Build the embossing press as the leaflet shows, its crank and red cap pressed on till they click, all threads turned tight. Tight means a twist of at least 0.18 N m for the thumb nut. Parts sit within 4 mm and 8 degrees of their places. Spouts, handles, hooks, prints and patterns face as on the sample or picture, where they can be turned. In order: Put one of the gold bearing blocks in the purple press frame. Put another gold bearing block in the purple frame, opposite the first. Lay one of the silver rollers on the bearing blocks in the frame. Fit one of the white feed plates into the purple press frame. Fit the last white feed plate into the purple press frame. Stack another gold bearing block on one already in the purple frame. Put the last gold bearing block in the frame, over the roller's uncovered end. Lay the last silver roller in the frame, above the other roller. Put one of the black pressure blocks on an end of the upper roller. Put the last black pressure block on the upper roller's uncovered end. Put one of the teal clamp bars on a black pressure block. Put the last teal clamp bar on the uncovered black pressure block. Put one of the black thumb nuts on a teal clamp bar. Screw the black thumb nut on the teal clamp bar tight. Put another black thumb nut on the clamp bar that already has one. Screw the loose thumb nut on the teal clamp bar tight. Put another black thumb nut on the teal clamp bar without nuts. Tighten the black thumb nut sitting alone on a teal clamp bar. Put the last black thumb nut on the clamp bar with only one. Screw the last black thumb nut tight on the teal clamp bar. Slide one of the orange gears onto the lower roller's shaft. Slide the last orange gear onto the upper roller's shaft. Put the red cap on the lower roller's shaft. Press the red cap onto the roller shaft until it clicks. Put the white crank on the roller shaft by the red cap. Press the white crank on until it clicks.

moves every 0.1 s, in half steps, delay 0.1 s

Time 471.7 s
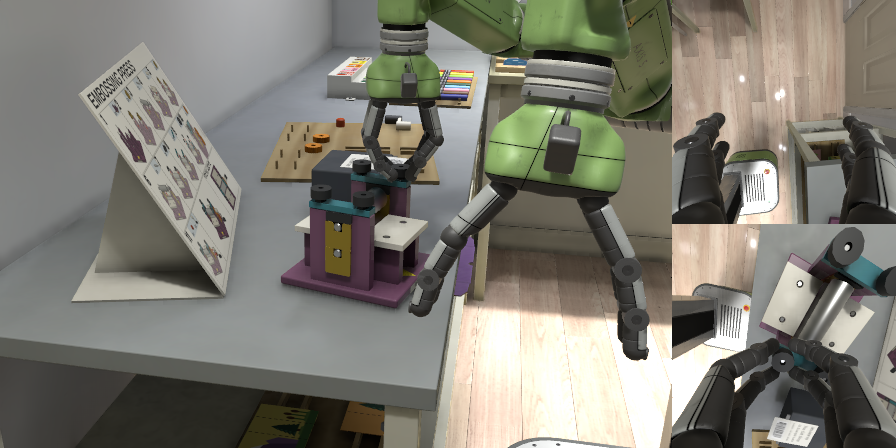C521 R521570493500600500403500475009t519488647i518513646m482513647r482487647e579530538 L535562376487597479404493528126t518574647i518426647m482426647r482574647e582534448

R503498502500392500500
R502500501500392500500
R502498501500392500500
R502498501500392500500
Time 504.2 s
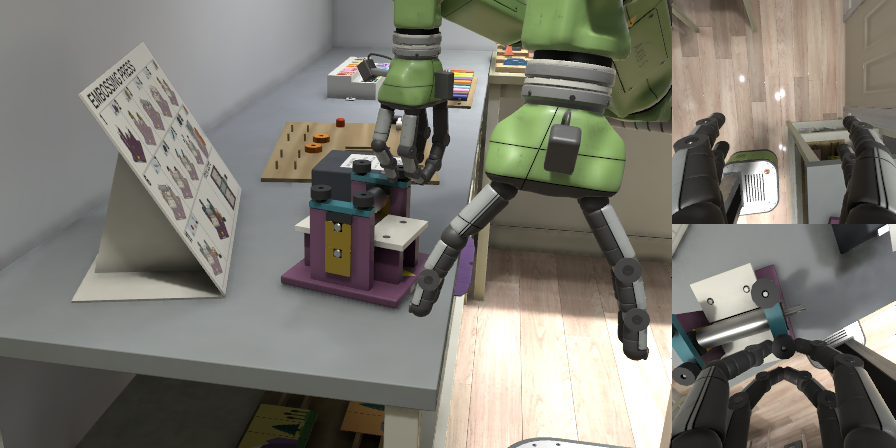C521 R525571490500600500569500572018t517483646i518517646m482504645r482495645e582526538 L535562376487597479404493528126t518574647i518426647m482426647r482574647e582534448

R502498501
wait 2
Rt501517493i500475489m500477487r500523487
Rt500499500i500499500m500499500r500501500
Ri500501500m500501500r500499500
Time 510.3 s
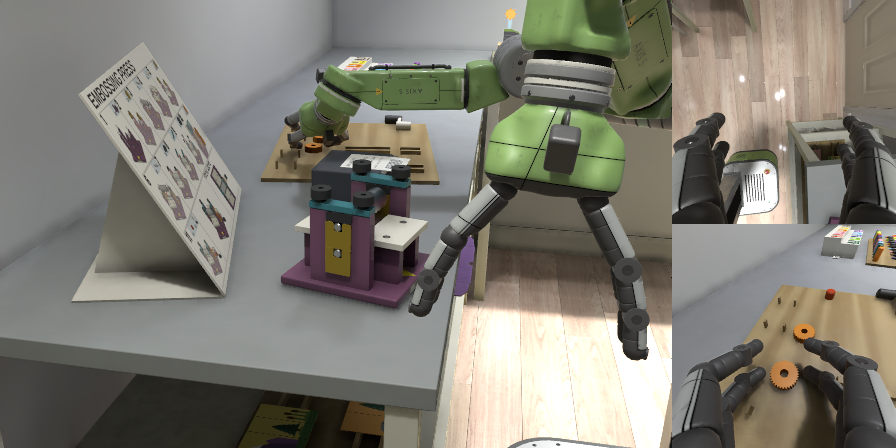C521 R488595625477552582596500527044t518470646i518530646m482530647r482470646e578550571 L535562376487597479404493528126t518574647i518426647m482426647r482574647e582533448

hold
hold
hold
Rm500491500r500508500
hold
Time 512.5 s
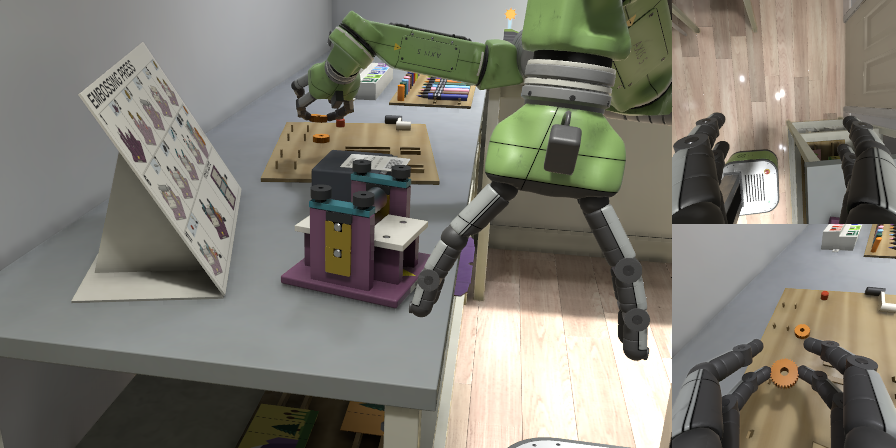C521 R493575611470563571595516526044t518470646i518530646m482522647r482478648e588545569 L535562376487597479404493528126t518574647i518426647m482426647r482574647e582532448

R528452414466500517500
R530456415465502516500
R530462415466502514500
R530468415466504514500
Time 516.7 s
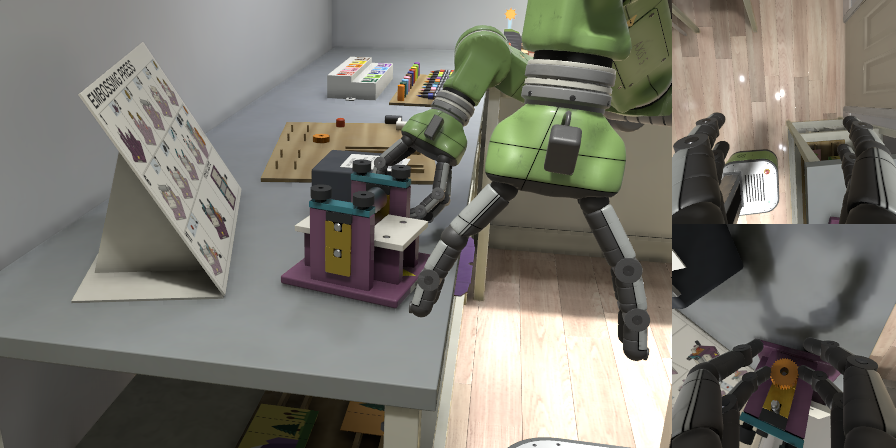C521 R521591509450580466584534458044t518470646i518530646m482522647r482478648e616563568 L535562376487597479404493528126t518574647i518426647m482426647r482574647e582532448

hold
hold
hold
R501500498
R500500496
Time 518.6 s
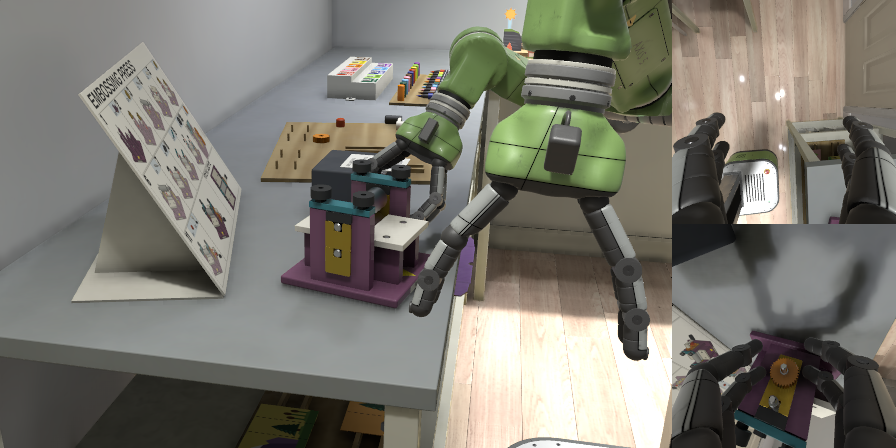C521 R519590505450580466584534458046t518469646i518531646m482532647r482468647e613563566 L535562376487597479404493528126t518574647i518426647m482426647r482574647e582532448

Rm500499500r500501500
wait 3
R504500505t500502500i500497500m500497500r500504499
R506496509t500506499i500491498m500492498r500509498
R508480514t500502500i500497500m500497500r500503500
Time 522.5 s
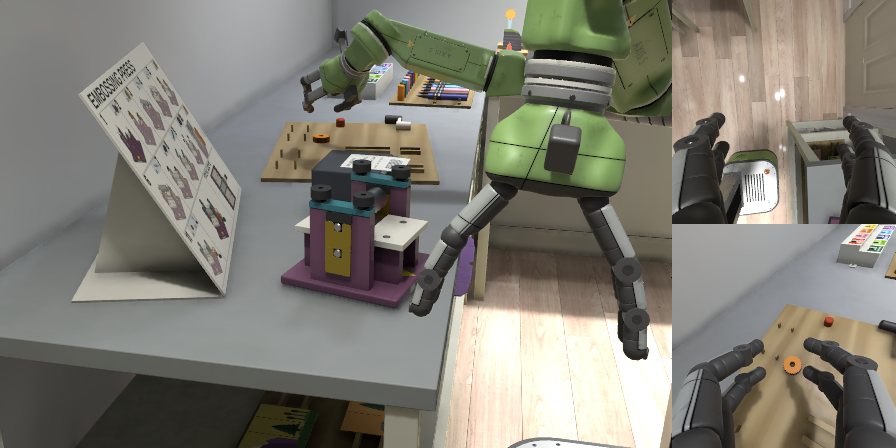C521 R492581640463556574590504542044t518470646i518530646m482530646r482470647e590553576 L535562376487597479404493528126t518574647i518426647m482426647r482574647e582532448

R494522534512500496500
R498510515
hold
hold
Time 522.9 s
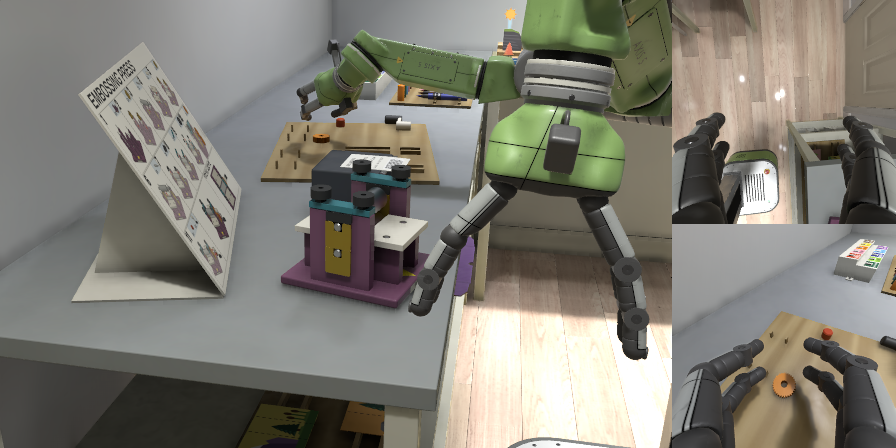C521 R491584644464553577591500542044t518470646i518530646m482530646r482470647e588553577 L535562376487597479404493528126t518574647i518426647m482426647r482574647e582532448

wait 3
R500500500
hold
hold
R502498501
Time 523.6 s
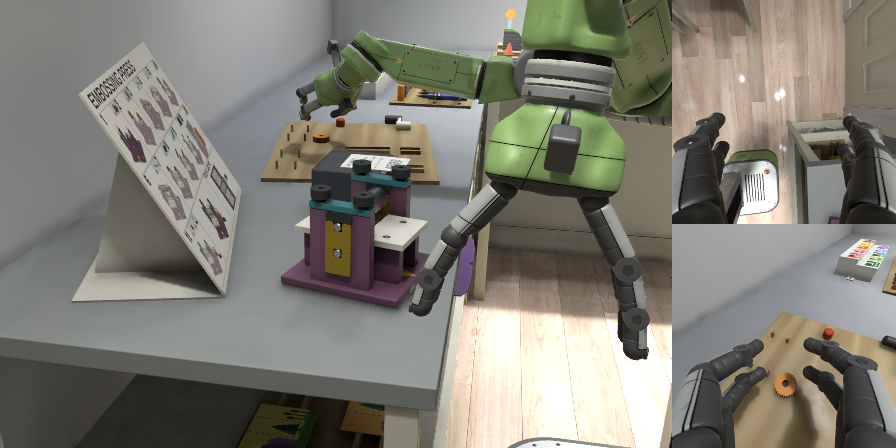C521 R491584644464553577591500542044t518470646i518530646m482530646r482470647e588553577 L535562376487597479404493528126t518574647i518426647m482426647r482574647e582532448

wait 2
R502506501
R503516502
R504528500502498501500
R504538500
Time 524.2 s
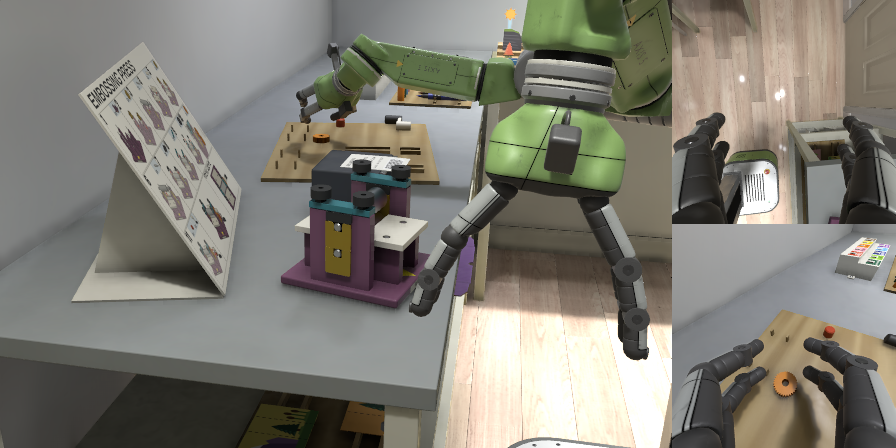C521 R491588644463552577590500543044t518470646i518530646m482530646r482470647e589554577 L535562376487597479404493528126t518574647i518426647m482426647r482574647e582532448

R502538501
R502534501
R504524500
R503512499
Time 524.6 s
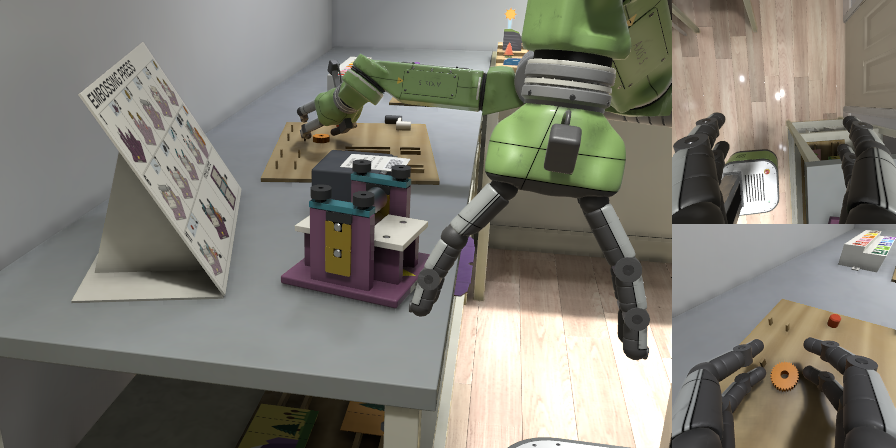C521 R491595644463552577590500543044t518470646i518530646m482530646r482470647e589556577 L535562376487597479404493528126t518574647i518426647m482426647r482574647e582532448

R502504501
hold
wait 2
Rm500492500r500508500
hold
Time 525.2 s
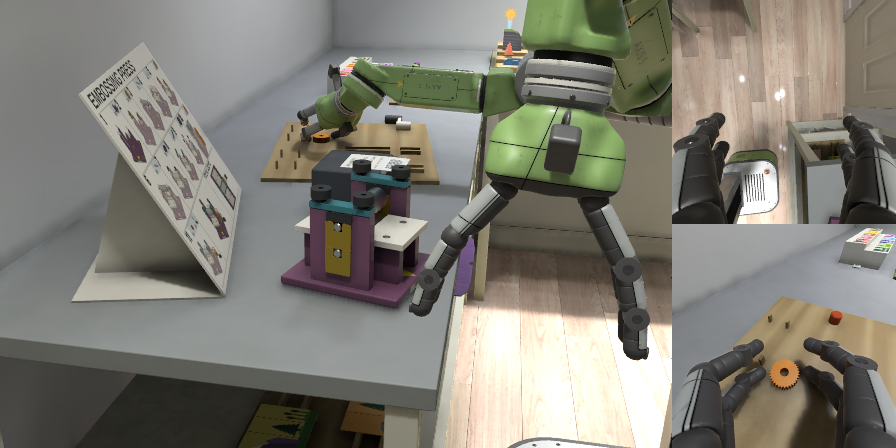C521 R491595644463552577590500543044t518470646i518530646m482529646r482471647e589556577 L535562376487597479404493528126t518574647i518426647m482426647r482574647e582532448

Rm500492500r500508500
hold
Rm500497500r500503500
Rm500495500r500505499
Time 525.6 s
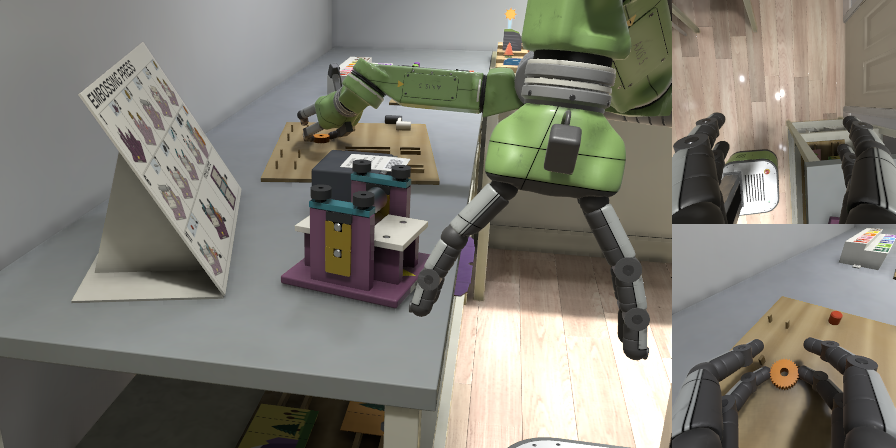C521 R491595644463552577590500543044t518470646i518530646m482523647r482477647e589556577 L535562376487597479404493528126t518574647i518426647m482426647r482574647e582532448

Rm500494499r500506499
Rm500492498r500507498
Rm500492498r500508498
Rm500491497r500509497
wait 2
R502484501
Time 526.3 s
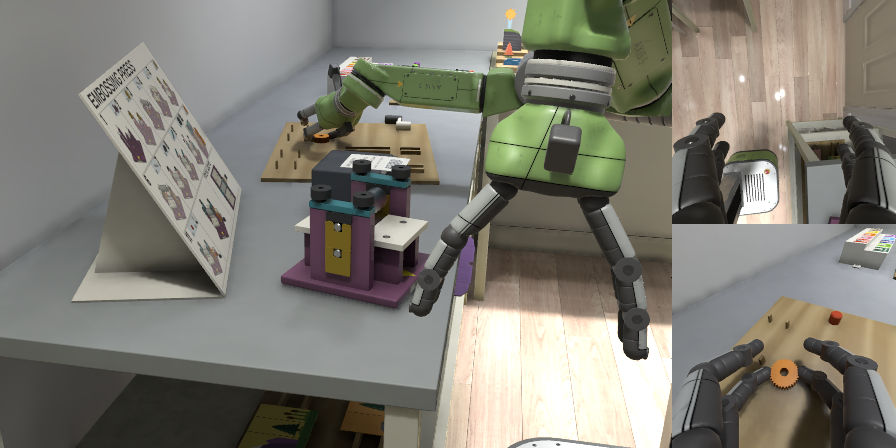C521 R491595644463552577590500543044t518470646i518530646m482522647r482478647e589556577 L535562376487597479404493528126t518574647i518426647m482426647r482574647e582532448

R503464499
R504442489496500502500
R509430473490500505500
R516426451482500510500
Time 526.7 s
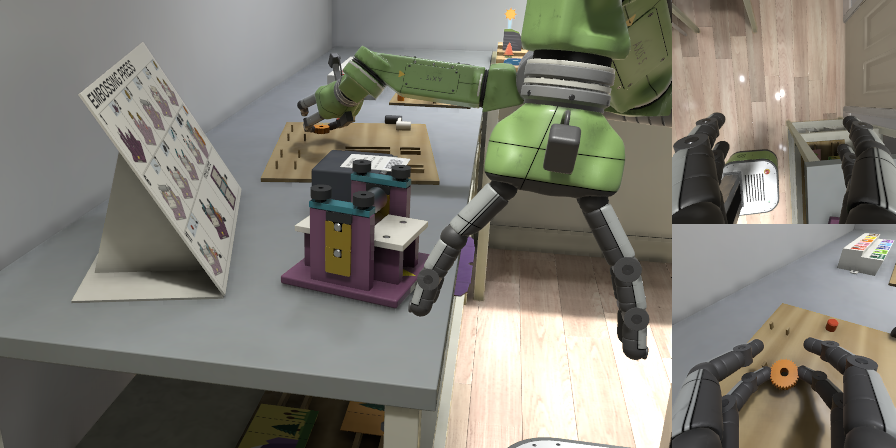C521 R492584641462554575590503543044t518470646i518530646m482522647r482478647e591554576 L535562376487597479404493528126t518574647i518426647m482426647r482574647e582532448

R522434429476502513500
R524442414470502515500
R524446409468502514500
R525450408467502513500
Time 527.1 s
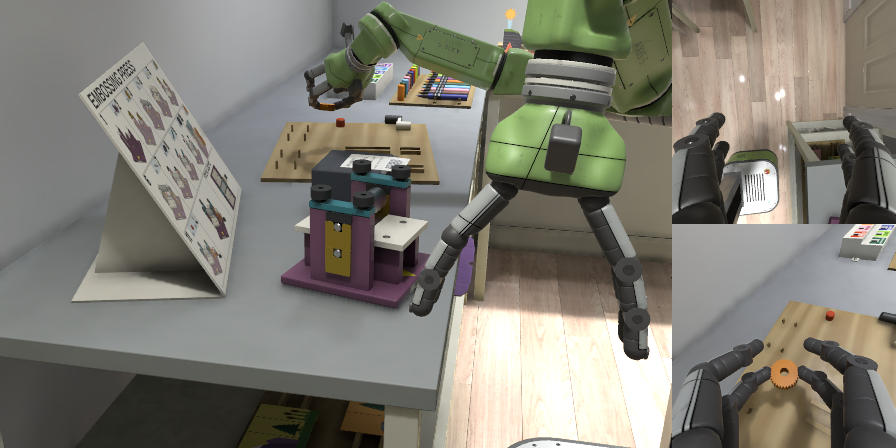C521 R496573626457562565589519541044t518470646i518530646m482522647r482478647e597552573 L535562376487597479404493528126t518574647i518426647m482426647r482574647e582532448

R524456409467504513500
R525464408467504513500
R526472406464504513500
R526482406463506511500
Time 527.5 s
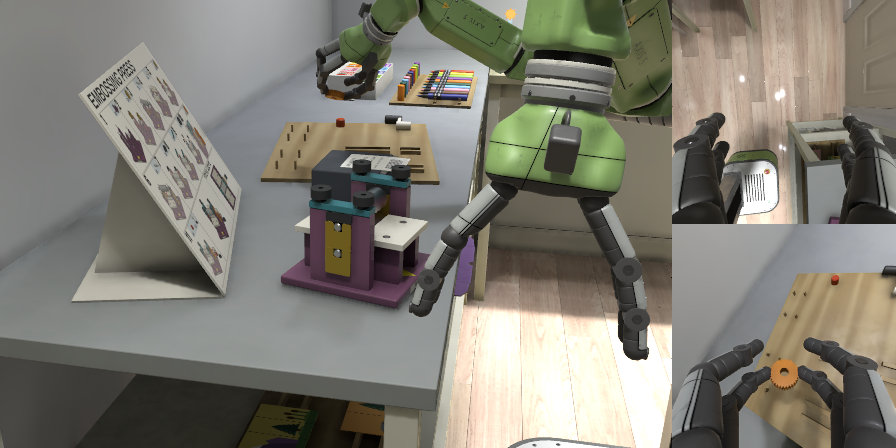C521 R501563602450573547587539531044t518470646i518530646m482522647r482478647e603549570 L535562376487597479404493528126t518574647i518426647m482426647r482574647e582532448

R527488404463506508500
R526490403463506508500
R526490403461506507500
R527492404462506505500
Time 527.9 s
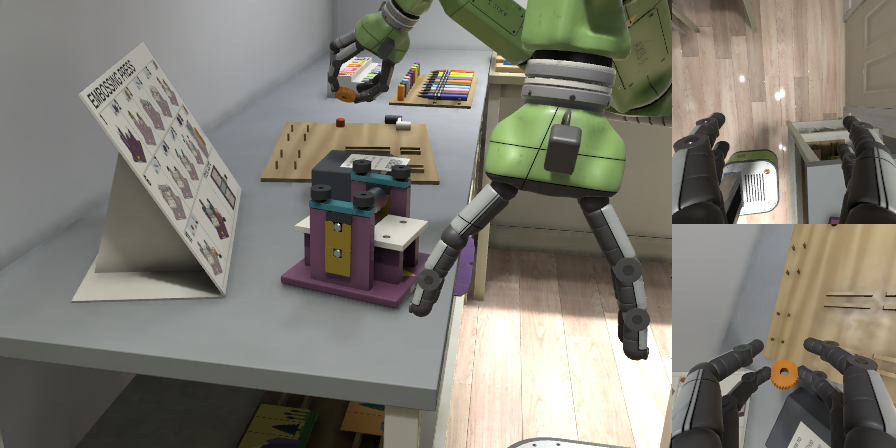C521 R507561581447580528585551514044t518470646i518530646m482522647r482478647e606549568 L535562376487597479404493528126t518574647i518426647m482426647r482574647e582532448

R528492403462506505500
R526490403461508502500
R526492403460508501500
R526492403461506500500
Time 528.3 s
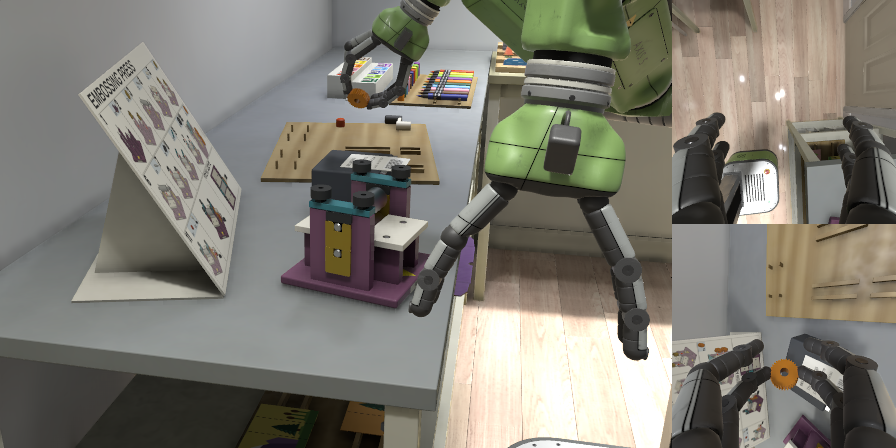C521 R512559559446584508584554495044t518470646i518530646m482522647r482478647e608549567 L535562376487597479404493528126t518574647i518426647m482426647r482574647e582532448

R527492404462506498500
R527492404462508498500
R526494403462508498500
R526500403461508495500
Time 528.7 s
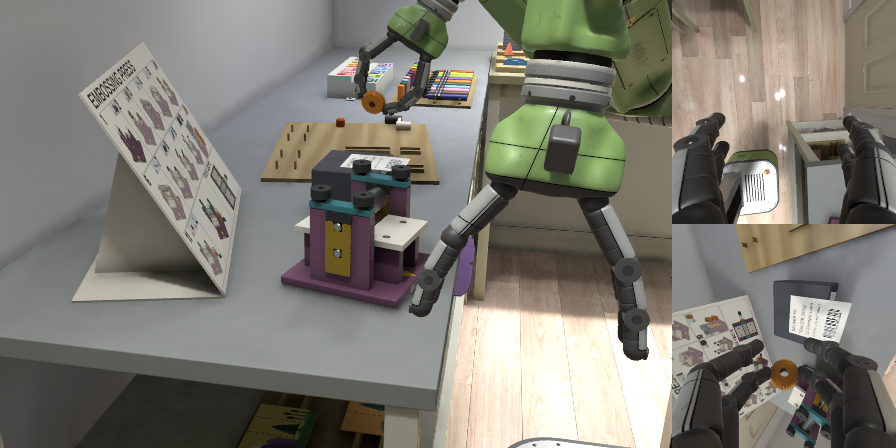C521 R518557537447584488583549476044t518470646i518530646m482522647r482478647e609551566 L535562376487597479404493528126t518574647i518426647m482426647r482574647e582532448

R526504403462506493500
R524512414466506494500
R521522426471504494500
R515536453480502495500
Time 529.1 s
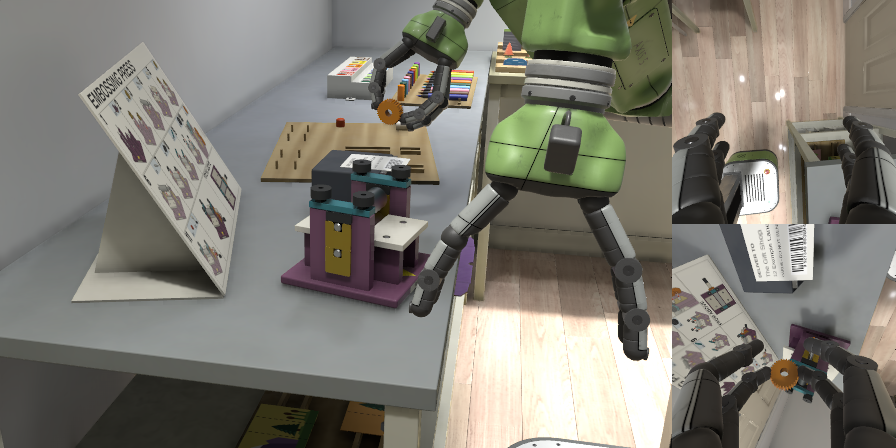C521 R523560517450581470584538461044t518470646i518530646m482522647r482478647e609556564 L535562376487597479404493528126t518574647i518426647m482426647r482574647e582532448

R507546476488502497500
R504556493
R503558499
R502556501
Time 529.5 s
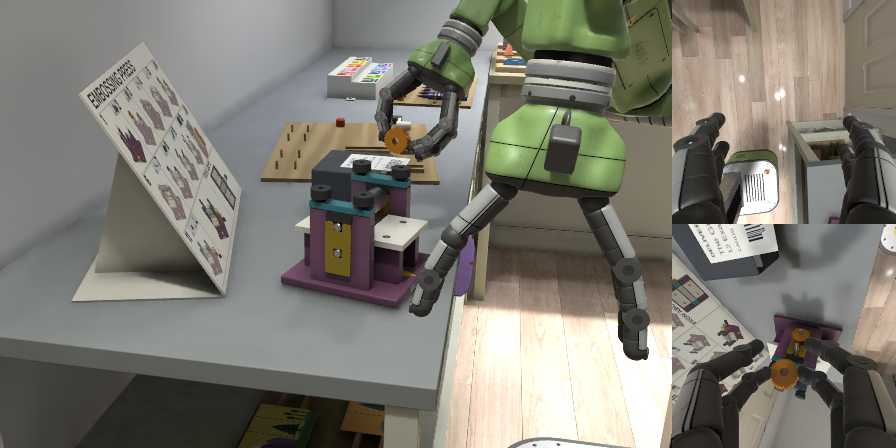C521 R523570514451580466584534459044t518470646i518530646m482522647r482478647e613560566 L535562376487597479404493528126t518574647i518426647m482426647r482574647e582532448

R503552502
R503540502
R502526501
R502512501
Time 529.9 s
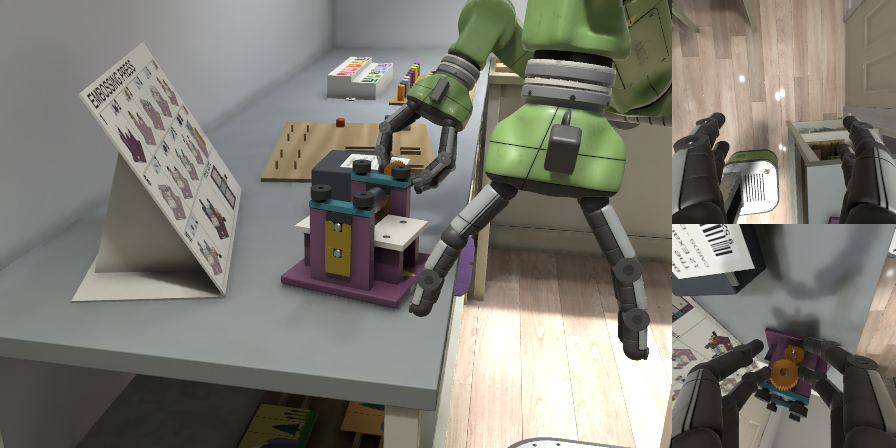C521 R523580514451580466584534459044t518470646i518530646m482522647r482478647e616563568 L535562376487597479404493528126t518574647i518426647m482426647r482574647e582532448

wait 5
R503498502
hold
hold
hold
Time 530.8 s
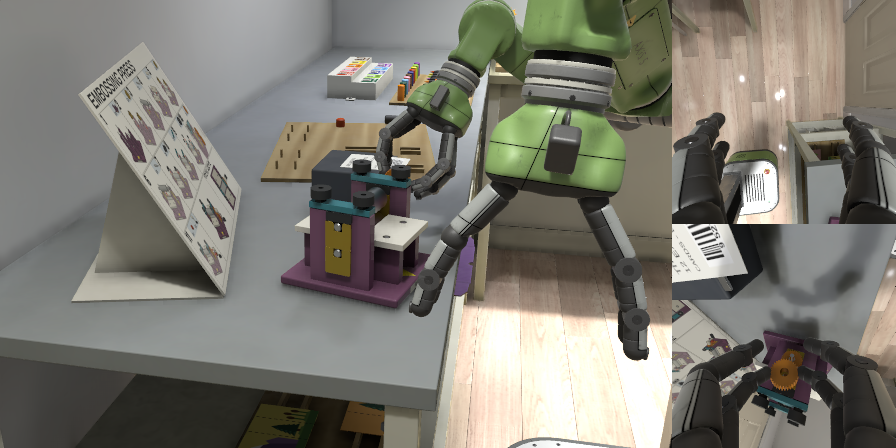C521 R524581514451580466584535459044t518470646i518530646m482522647r482478647e616563568 L535562376487597479404493528126t518574647i518426647m482426647r482574647e582532448

R498502499
R497504493499498502500
R495506490
R494504487
R493500484
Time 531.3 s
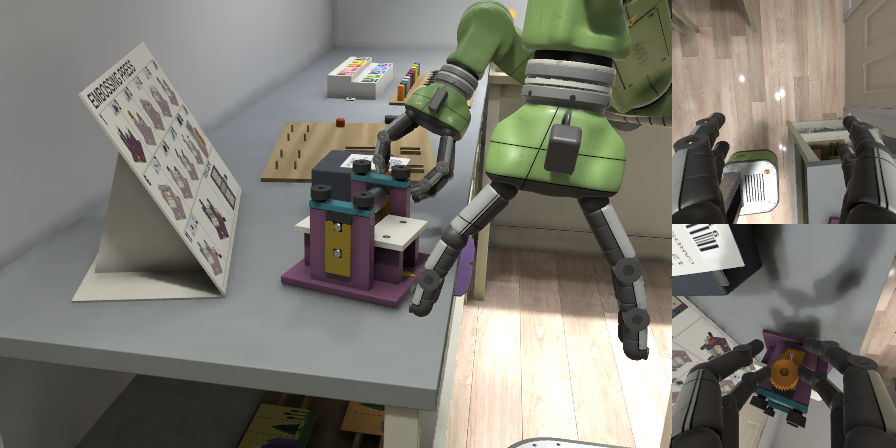C521 R522582512450580466584535459044t518470646i518530646m482522647r482478647e615563567 L535562376487597479404493528126t518574647i518426647m482426647r482574647e582532448

R495498485
R497500489
R497498493
R499498497498500499500
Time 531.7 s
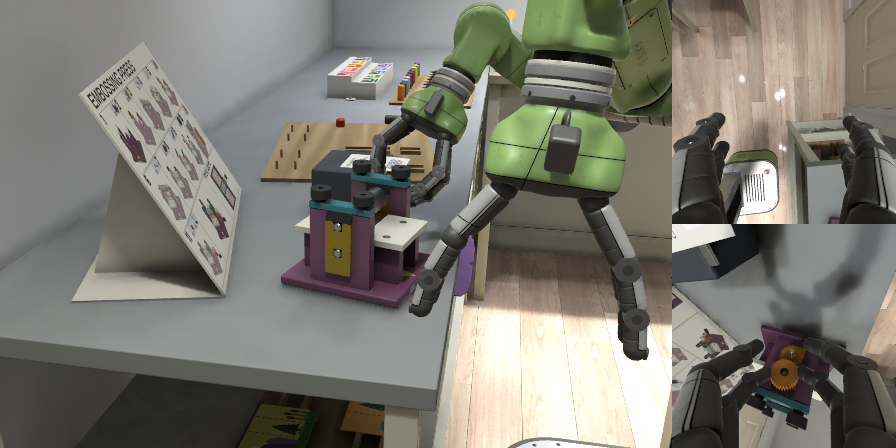C521 R521582509450580466584535459044t518470646i518530646m482522647r482478647e613563566 L535562376487597479404493528126t518574647i518426647m482426647r482574647e582532448

hold
hold
R502500501
hold
R499500497
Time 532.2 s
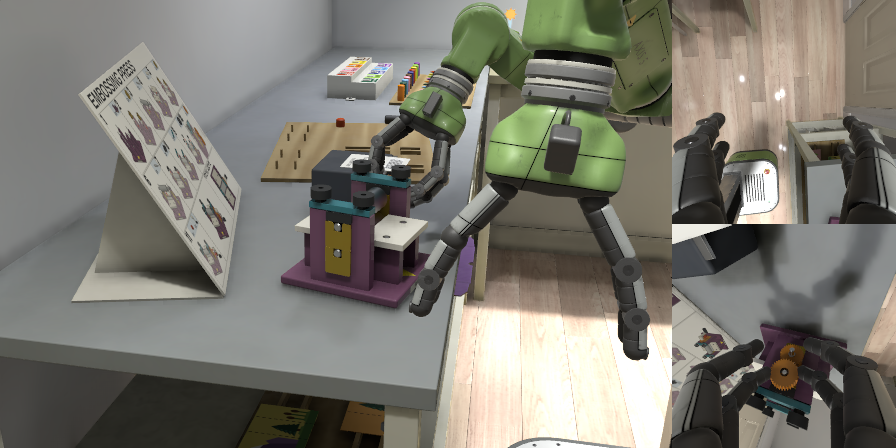C521 R521582508451580465585534459044t518470646i518530646m482522647r482478647e613563566 L535562376487597479404493528126t518574647i518426647m482426647r482574647e582532448

R498500492
R496498488
R496498488
R496498491
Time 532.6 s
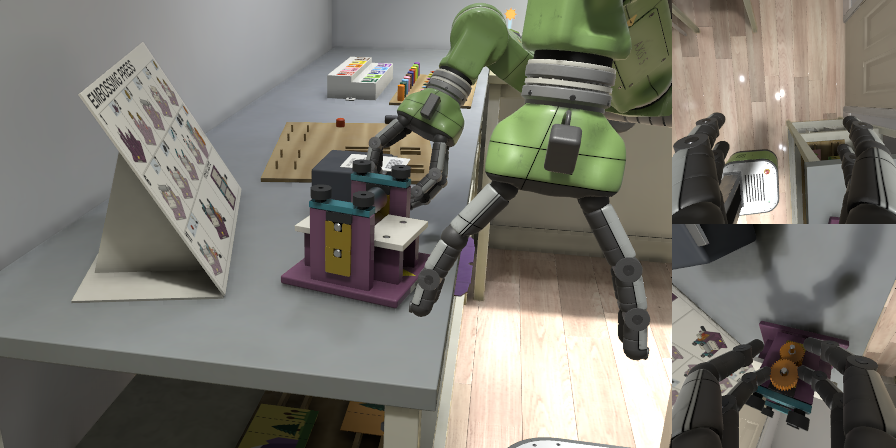C521 R519582506451580465585534459044t518470646i518530646m482522647r482478647e611563564 L535562376487597479404493528126t518574647i518426647m482426647r482574647e582532448

R499498495
hold
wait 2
Rt500499500i500501500m500508500r500492500
hold
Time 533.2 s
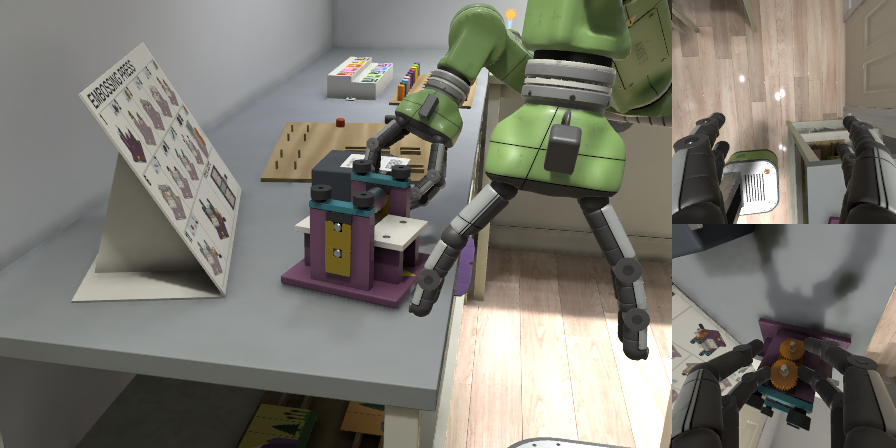C521 R519582505451580465585534459044t518470646i518530646m482522647r482478647e610563564 L535562376487597479404493528126t518574647i518426647m482426647r482574647e582532448

hold
R502500501m500507500r500493500
Rm500503500r500497500
hold
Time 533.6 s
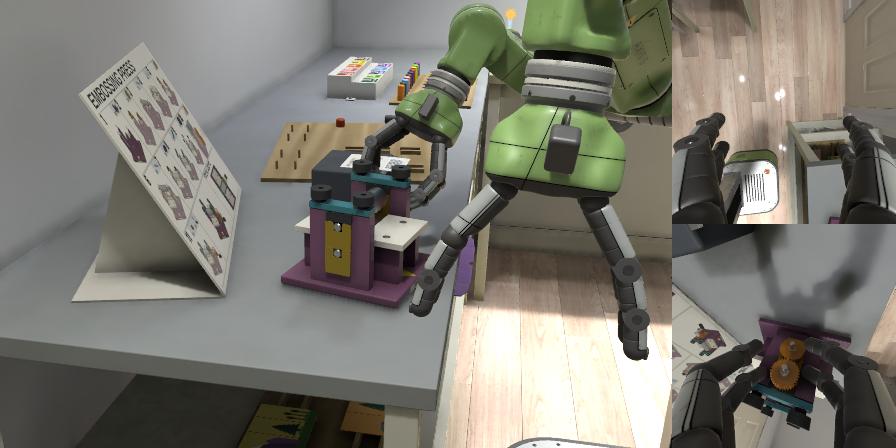C521 R519582505451580465585534459045t518469646i518531646m482532647r482468647e610563564 L535562376487597479404493528126t518574647i518426647m482426647r482574647e582532448

hold
Rr500501500
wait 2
R506498506
R508494510
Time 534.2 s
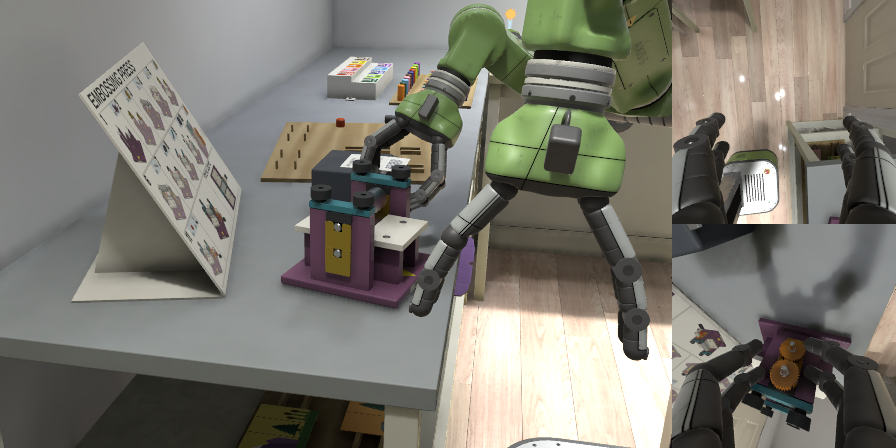C521 R519582505451580465585534459045t518469646i518531646m482532647r482469647e610563564 L535562376487597479404493528126t518574647i518426647m482426647r482574647e582532448

R509478512
R508460514
R505436510502500501500
R503418507
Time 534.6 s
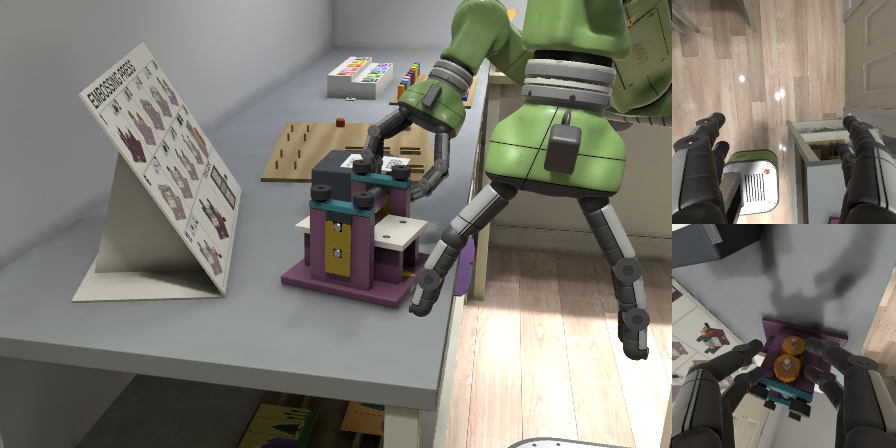C521 R520576508451580465585534459045t518469646i518531646m482532647r482469647e610561564 L535562376487597479404493528126t518574647i518426647m482426647r482574647e582532448

R502418513504500500500
R500430528509500501500
R495450555517498503500
R492470579523498505500
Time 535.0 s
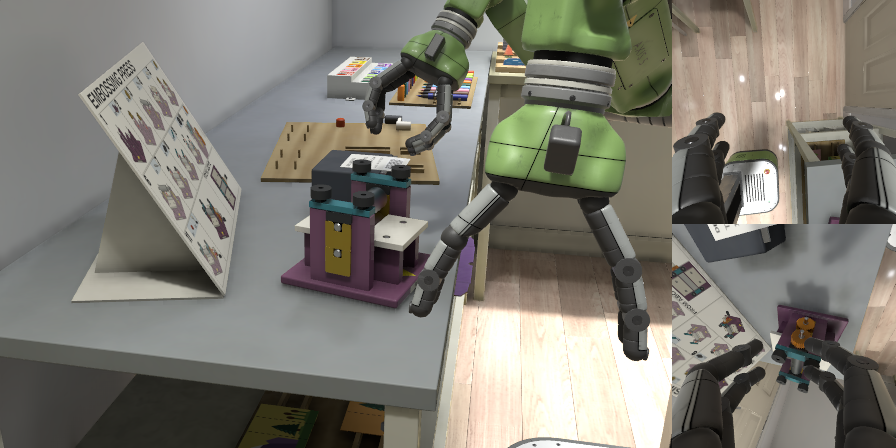C521 R520560512450581469584537461045t518469646i518531646m482532647r482469647e605555562 L535562376487597479404493528126t518574647i518426647m482426647r482574647e582532448

R493484594528498503500
R491494600531498502500
R490502602533498503500
R492506603533498503500
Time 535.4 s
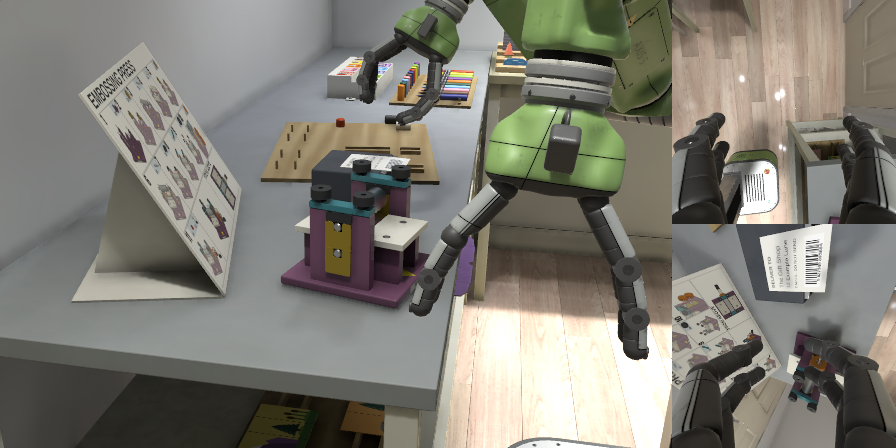C521 R517557533448584485584547472045t518469646i518531646m482532647r482469647e606552565 L535562376487597479404493528126t518574647i518426647m482426647r482574647e582532448

R492506603534498502500
R492506603533498499500
R491508604533500499500
R491508604533500499500
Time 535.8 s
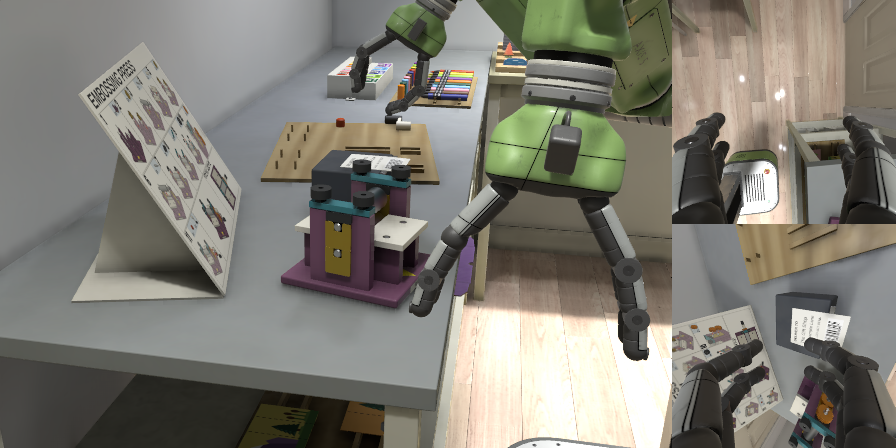C521 R515558555448585505584552485045t518469646i518531646m482532647r482469647e608551567 L535562376487597479404493528126t518574647i518426647m482426647r482574647e582532448

R489508603534498497500
R490506602533498496500
R491506604533498496500
R491506604533498496500
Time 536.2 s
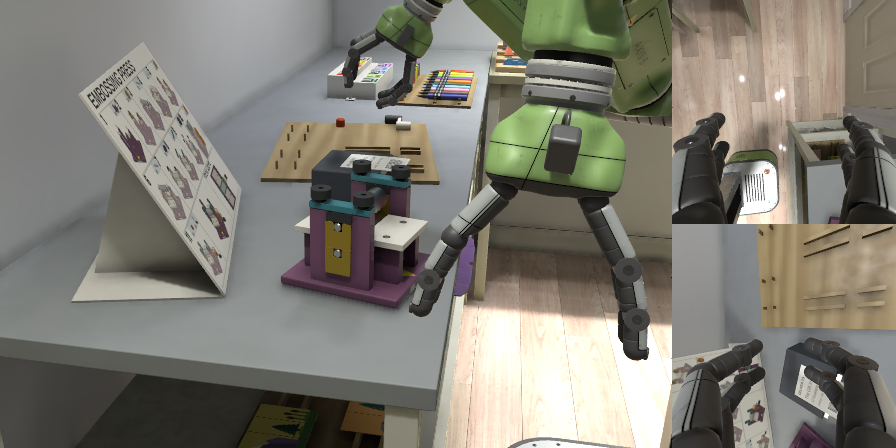C521 R512560578449583524585552499045t518469646i518531646m482532647r482469647e608550569 L535562376487597479404493528126t518574647i518426647m482426647r482574647e582532448

R490508602534500495500
R490508602534500495500
R490508602532498494500
R489506603530498493500
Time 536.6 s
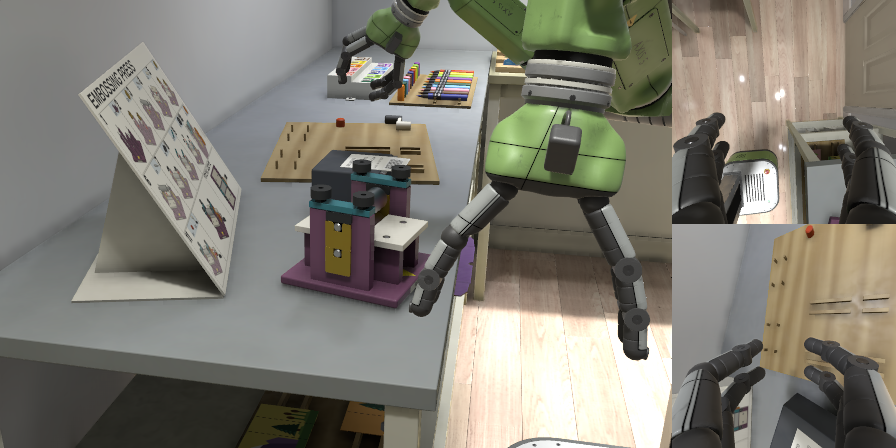C521 R510561601452577542587547512045t518469646i518531646m482532647r482469647e606551570 L535562376487597479404493528126t518574647i518426647m482426647r482574647e582532448

R491508604531500491500
R490508602533502492500
R490508602531500491500
R490510602531500488500
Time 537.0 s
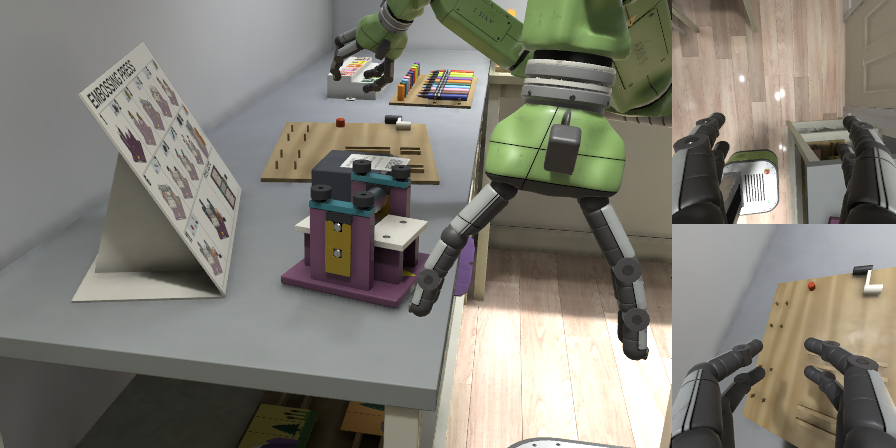C521 R507562623458569559590537522045t518469646i518531646m482532647r482469647e601552573 L535562376487597479404493528126t518574647i518426647m482426647r482574647e582532448

R491518600531502488500
R491526597530502490500
R490536594528502489500
R489544592528502489500
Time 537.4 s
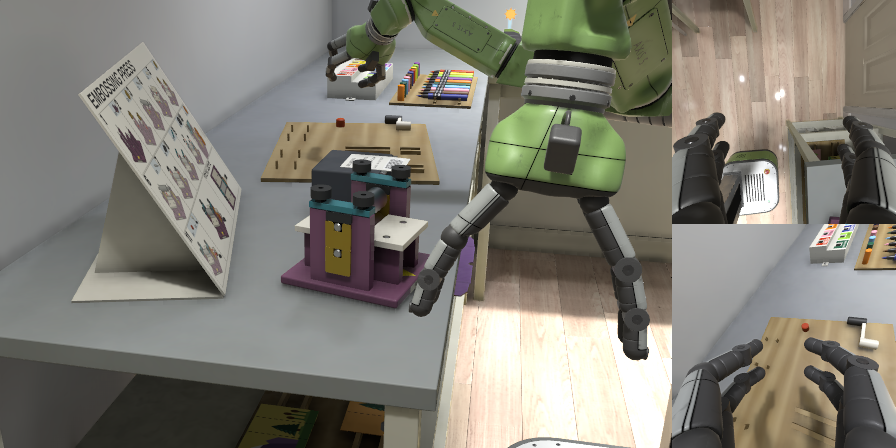C521 R505566645465558573594523527045t518469646i518531646m482532647r482469647e596554577 L535562376487597479404493528126t518574647i518426647m482426647r482574647e582532448

R489550592526502488500
R490552590525502489500
R491552585523502488500
R491550576521502489500
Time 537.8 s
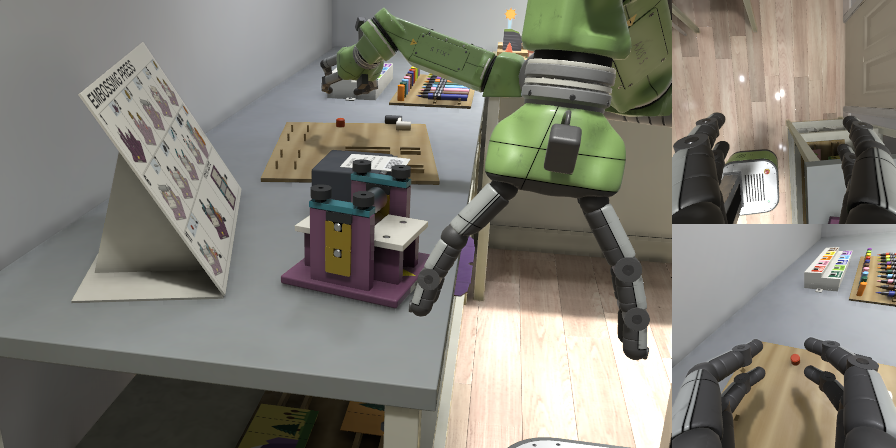C521 R503577665472547584596508528045t518469646i518531646m482532647r482469647e590556583 L535562376487597479404493528126t518574647i518426647m482426647r482574647e582532448

R495536555516502493500
R498522534509500496500
R500510516505500499500
hold
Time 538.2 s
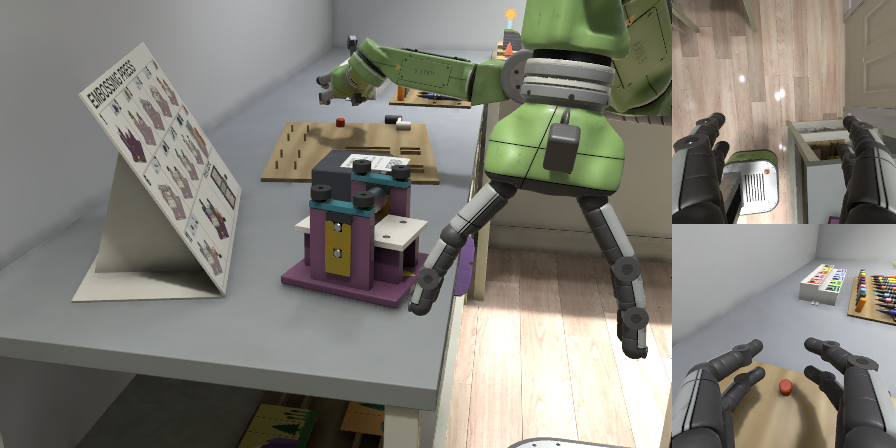C521 R501583677476539589596500527045t518469646i518531646m482532647r482469647e586556586 L535562376487597479404493528126t518574647i518426647m482426647r482574647e582532448

hold
hold
hold
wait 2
R501500498
